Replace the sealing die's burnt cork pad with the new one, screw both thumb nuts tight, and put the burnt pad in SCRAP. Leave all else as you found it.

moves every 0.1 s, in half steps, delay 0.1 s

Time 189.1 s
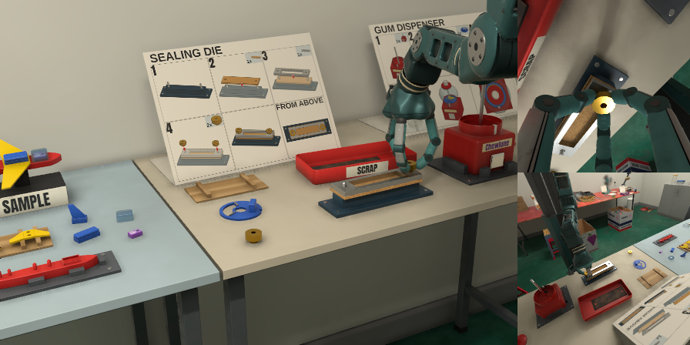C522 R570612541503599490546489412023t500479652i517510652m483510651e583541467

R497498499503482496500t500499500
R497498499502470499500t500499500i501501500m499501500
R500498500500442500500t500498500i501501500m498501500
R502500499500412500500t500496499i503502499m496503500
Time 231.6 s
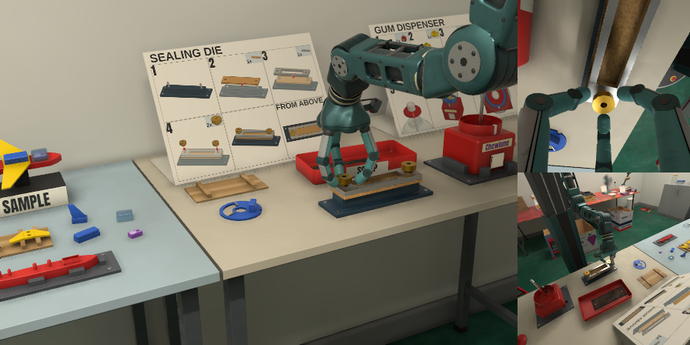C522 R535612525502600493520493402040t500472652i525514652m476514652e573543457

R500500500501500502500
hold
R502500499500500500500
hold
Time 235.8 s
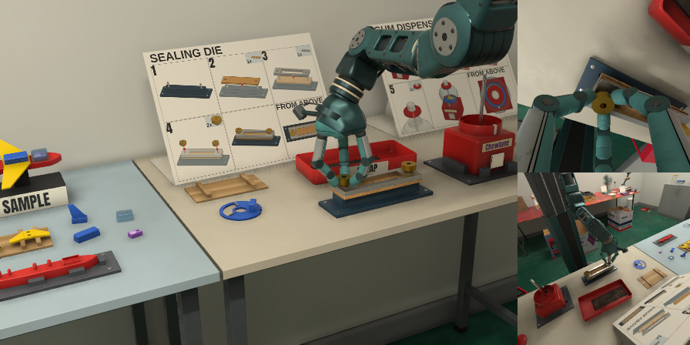C522 R536612526508600501596493528023t500479652i517510651m483510652e572538472

R499500498504612500500i481491489m521490488
R499498498504608500500i481491489m521490488
R497498499503588501500i481491489m521490488
R498498501503566501500t500517492i481491489m520490488
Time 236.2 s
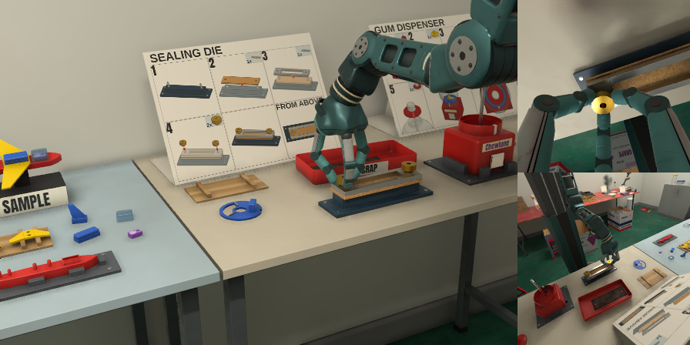C522 R536612525506600495587492451023t500479652i517510651m483510652e575543461

R498498501504536500500i480491489m520490488
Ri481491489m521490488
Ri481491490m521490489
Ri481491490m521491489
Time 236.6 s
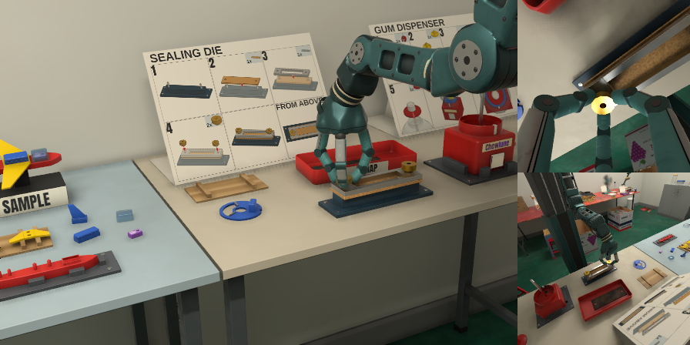C522 R536613525505600495574493433023t500479652i517510651m483510652e575543458

Rt500513494i485493493m516493492
R498498501502496499500t500504499i495498498m506497498
R497498499502490499500t500499500i501500500m499500500
R498498501500480500500t500499500
R498498501500468500500t500498499i501501499m498501499
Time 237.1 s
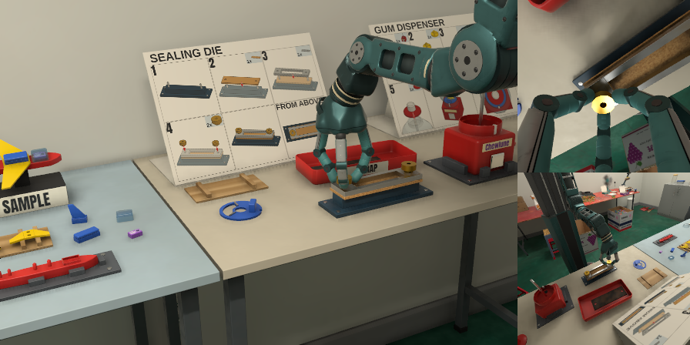C522 R535612525506600496577493437027t500477652i519511652m482510652e575543458

R500500500500436500500t500498499i501501499
R500500500500406500500t500495500i504502500m495503500
R501498502500394500500i505503500
R501500502500390500500m495503501
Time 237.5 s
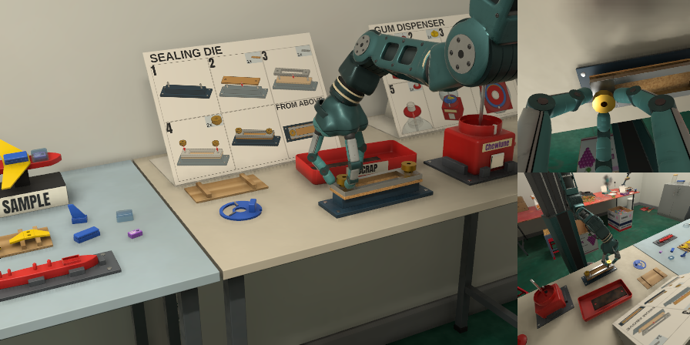C522 R535612525508600499599492485034t500473652i521512652m479512652e575542462

R500500500500390500500
R500500500498390501500
R500498500498390501500
R500498500500390500500
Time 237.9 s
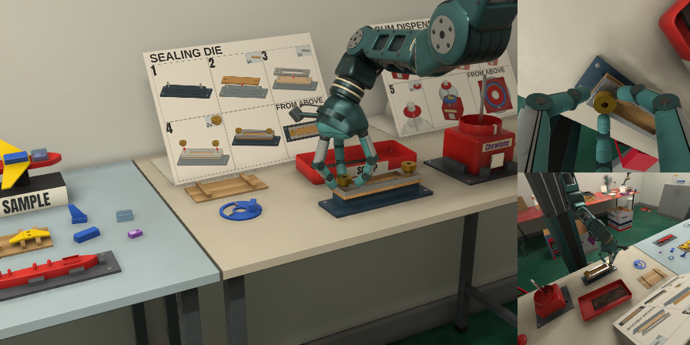C522 R536612525506600505579493561040t500472652i525514652m476514652e572537473

R500500500500390500500
R500500500499390498500i500500501
R500500500499390498500
R500498500499390498500
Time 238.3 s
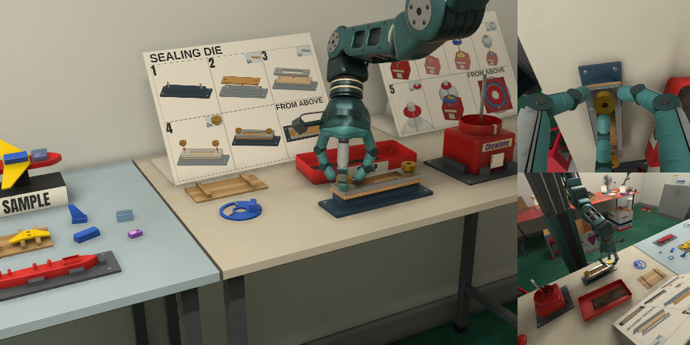C522 R536612525500600508509492599041t500472652i525515652m476514652e565530482

R500498500500390500500
R498500501500392500500
R500500500499390498500
R500498500499390498500
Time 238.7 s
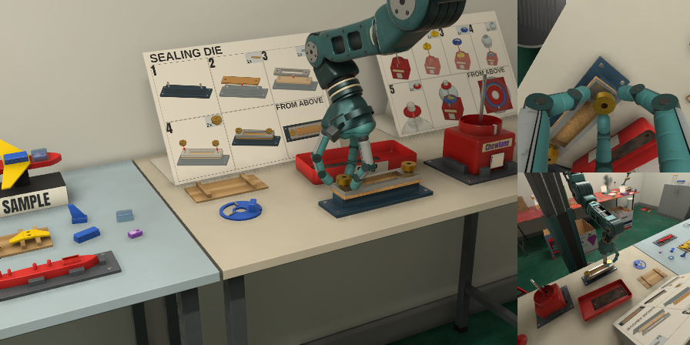C522 R536612525495600505435492575041t500471652i525515653m476514652e559527484

R500500500500390500500
R500502500502390499500
R500500500502390499500
R499500498500390500500
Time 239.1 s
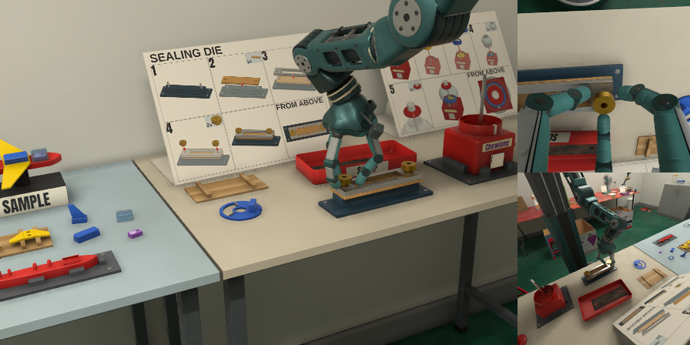C522 R536612525493600500400493504041t500471652i525514653m476514652e558531477

R499500498500392500500
R500500500500392500500
R500500500501390502500
R500502500501390502500
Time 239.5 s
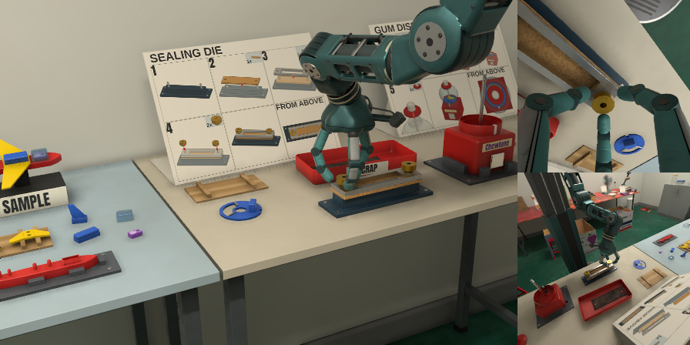C522 R535612525495600494429492430041t500471652i525514653m476514652e564538466

R500502500503390501500
R500500500503394501500
R500500500501412502500
R500500500501436502500
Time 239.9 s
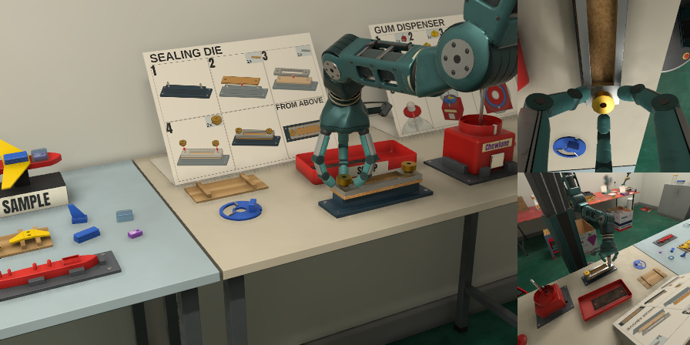C522 R535612525500600493499493400041t500471652i525514653m476514652e571543459

R500500500500466500500
R500500500500488500500
R500500500
hold
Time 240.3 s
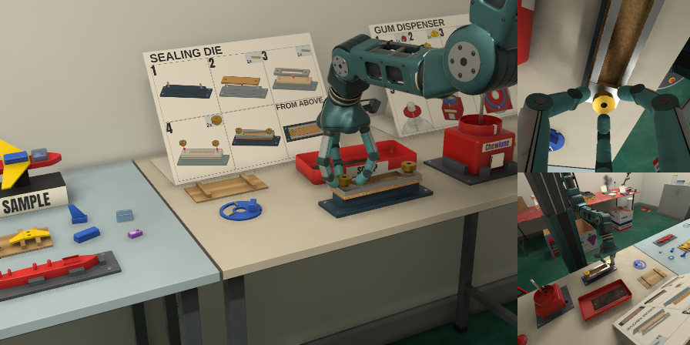C522 R535612526502600493521493403041t500471652i525514653m476514652e573543457

R500500500500502500500t500502500i497498500m502499500
Rt500504500i495497500m504498500
Rt500504500
R502500499500502500500t500504500i495497500m504498500
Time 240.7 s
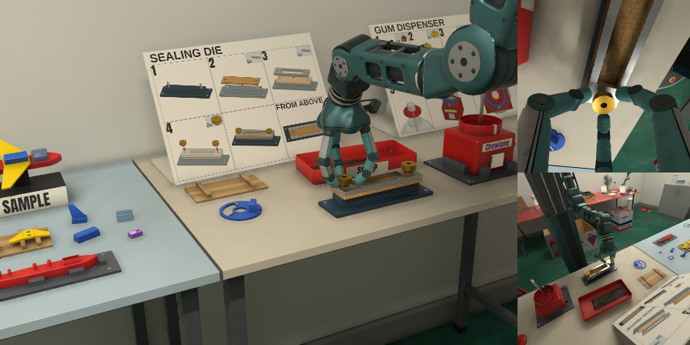C522 R535612526502600493521493402035t500474652i522513653m478513652e573543457

Rt500504500i495497500m504498500
R500500500500504500500t500504500i495497500m504498500
R500500500500506500500t500504500i495497499m504498500
R499500498500512500500t500503499i495497497m504498498
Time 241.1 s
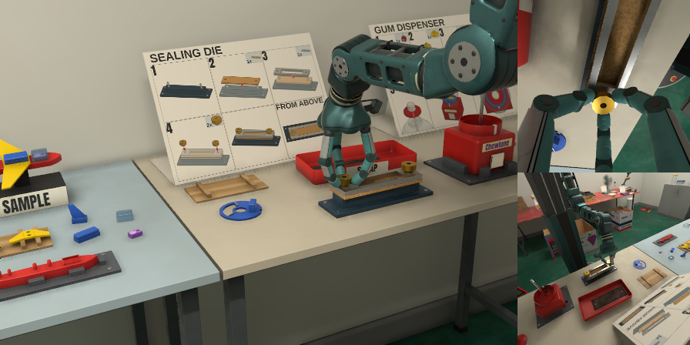C522 R536612525502600493518493402027t500478653i518510653m481511653e573543457

R499500498500524500500t500509496i487492493m512493494
R500500500498558501500t500515493i480488488m519489489
R500500500498592501500t500517491i478487486m521488487
R500500500499608498500i479488487
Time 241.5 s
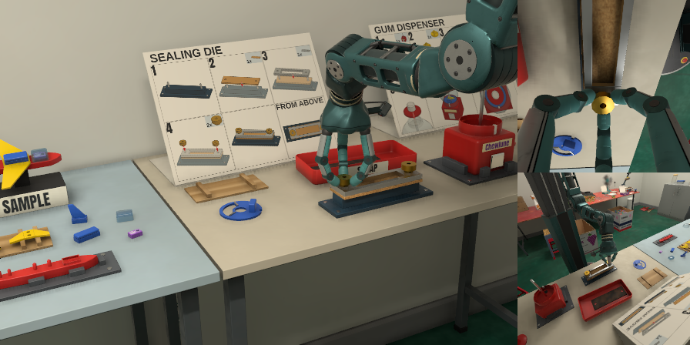C522 R536612525499600492487492401023t500479652i516509652m482510652e572543458

R500498500501610497500t500516492m520488488
R500498500502610499500
R500498500500612500500
R500498500500612500500
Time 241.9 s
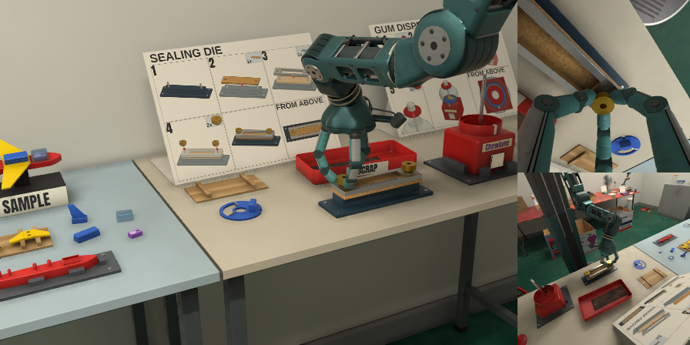C522 R535612525494600496419493441023t500479652i516509652m483510652e565539465

R500498500497612499500
R502498499498610501500
R502498499500610500500
R502498499499610498500
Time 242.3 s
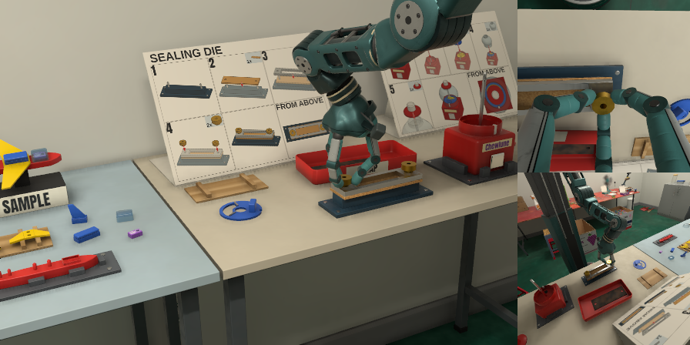C522 R535613525492600502402492519023t500479652i516509652m483510652e559532476

R502498499498610501500
R502498499498612501500
R502498499498612501500
R501498497500612500500
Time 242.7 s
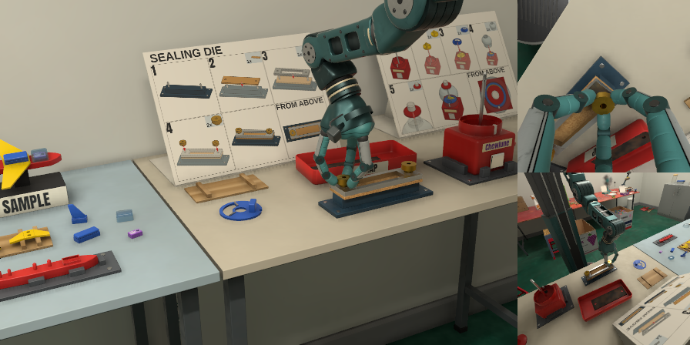C522 R535612525496600506447493585023t500479652i516509652m483510652e558526484

R501498497501610502500
R501498497501612502500
R501498497501612502500
R501500497501612502500
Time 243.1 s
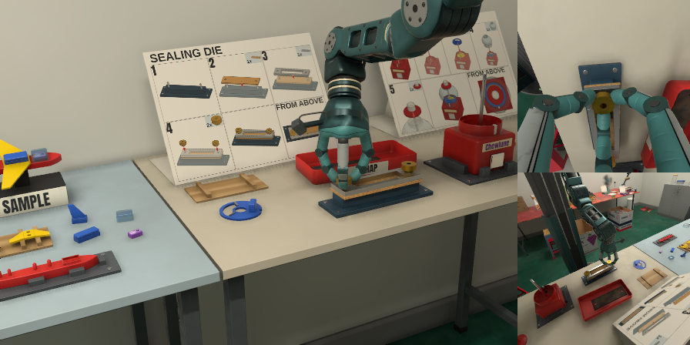C522 R535613526503600507526493596023t500479652i516510652m483510652e564529483

R501500497501610502500
R501498497501612502500
R501498497503612501500
R501500497503612501500
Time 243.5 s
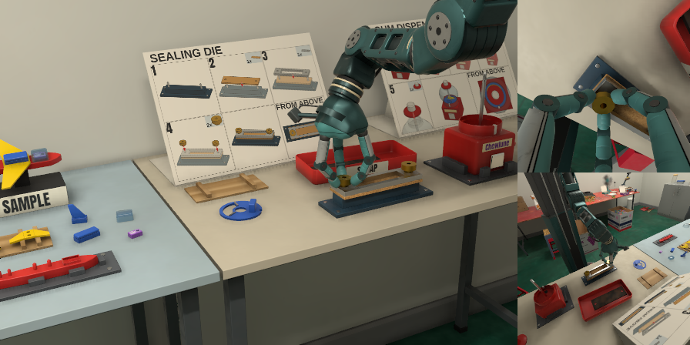C522 R535613526507600503588493547023t500479652i517510652m483510652e571536474

R501500497503612501500
R501498497503612501500
R501498497503608501500
R499498498503590501500
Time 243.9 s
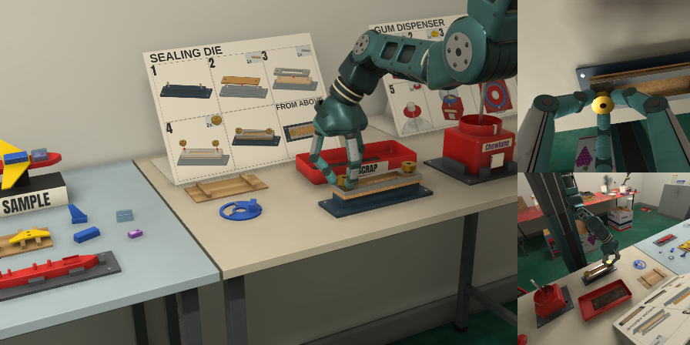C522 R536613525507600497594492468023t500479652i516510652m483510652e575542464

R499498498504566500500
R499498498504534500500
R499498498503512501500
hold
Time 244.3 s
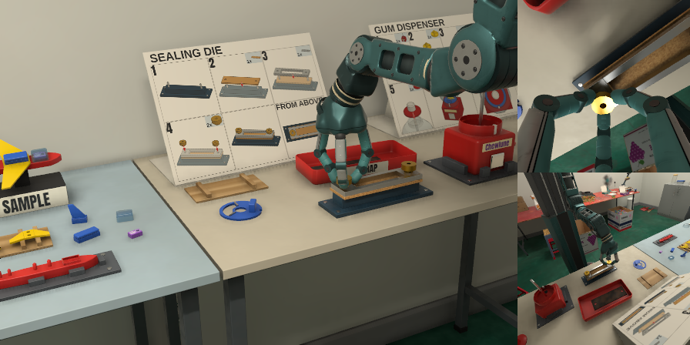C522 R536613525505600495574493434023t500479652i516510652m483510652e575543459

hold
R499498498502496499500t500512495i484490491m515491492
R499498498502490499500t500504499i494496498m505497498
R499498498502480499500t500499500i501500500m499500500
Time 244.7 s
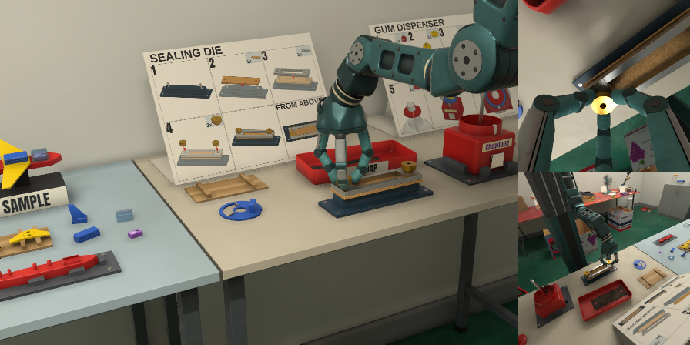C522 R536613525505600495575493434023t500479652i517510652m483510652e575543458

R499498498502466499500t500499500m499501500
R499498498500434500500t500498499i501501499m498501499
R500498500500406500500t500498499i501501499
R501500502501392502500t500496499i505503499m495503500
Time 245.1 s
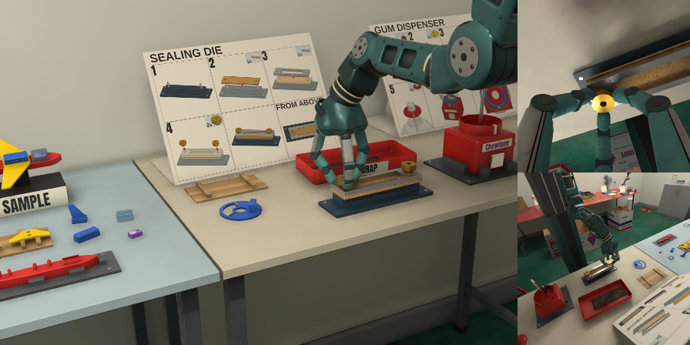C522 R536612525507600497594492466029t500476652i519511653m481511652e575543460

R499500503501390502500t500495501i506503500m495503501
R498500501500390500500t500497501i505503500
R500498500500390500500
R500498500498390501500i501500500
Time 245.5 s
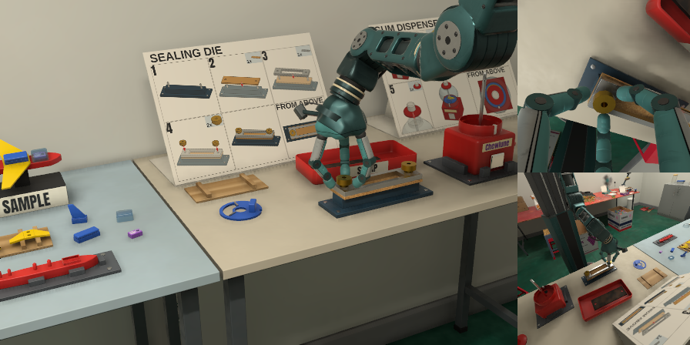C522 R536612525507600504589492544039t500471652i525514652m477514652e573539470

R500500500497390499500
R500500500499392498500
R500498500500392500500
R501498502500392500500
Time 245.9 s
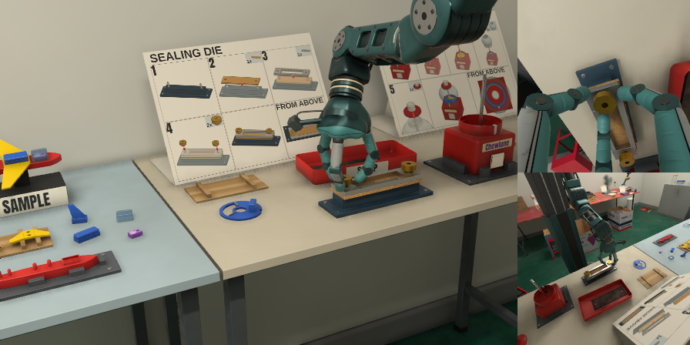C522 R536612525502600507530493595040t500472652i525515652m476514652e567532481

R500500500500390500500
R500500500499390498500
R500498500499390498500
R500498500500390500500
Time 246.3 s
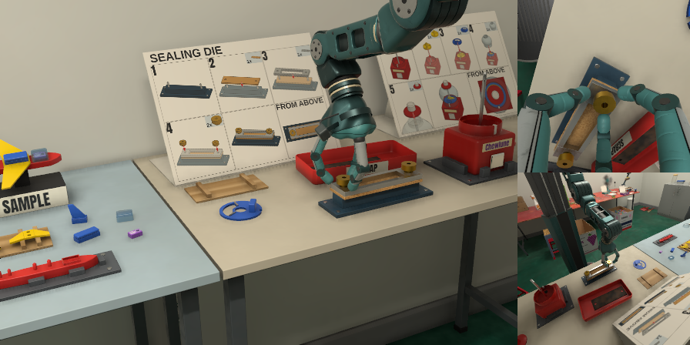C522 R536612525496600506451493587040t500472652i525515652m476514652e560526485

R500500500500390500500
R500500500502392499500
R498500501502390499500
R499502498502390499500
